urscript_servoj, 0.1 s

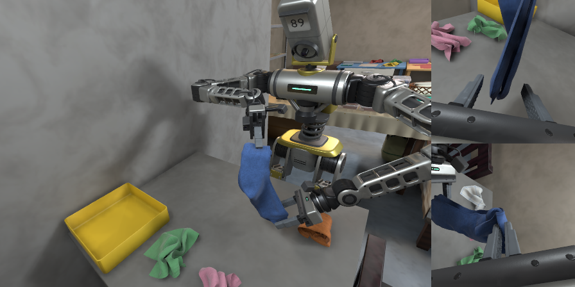R joints 90 32 -89 124 30 -59 -15, 477 37 339, 73 54 -42, 36 22 91, 8. L joints 76 54 -114 105 -117 0 -174, 471 109 104, 46 -72 -52, -85 -53 -1, 68. Torso joints 449. Base. Camera 943 330 637, -63 -63 -45, -68 73 -8
servoj([1.5667, 0.5634, -1.5538, 2.1573, 0.5290, -1.0229, -0.2701]) # right
rq_move(237) # right
servoj([1.3256, 0.9508, -1.9926, 1.8294, -2.0361, -0.0004, -3.0299]) # left
rq_move(98) # left
set_torso([0.449])
set_base([0.000, 0.000, 0.0000])

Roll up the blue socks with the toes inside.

servoj([1.5658, 0.5637, -1.5537, 2.1580, 0.5258, -1.0227, -0.2691]) # right
rq_move(240) # right
rq_move(108) # left
set_base([0.000, 0.000, 0.0001])
